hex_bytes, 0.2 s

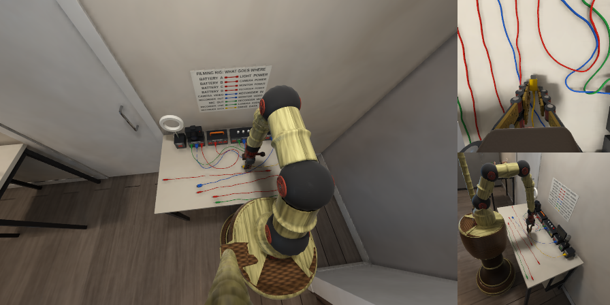R 131 998 440, -2 100 0, -11 0 99, 17. Base. Head -6 61. Camera 1051, 0 88 48, 100 0 0

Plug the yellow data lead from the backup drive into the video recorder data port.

76F8B06FE7E3803A08FFF800800800800800
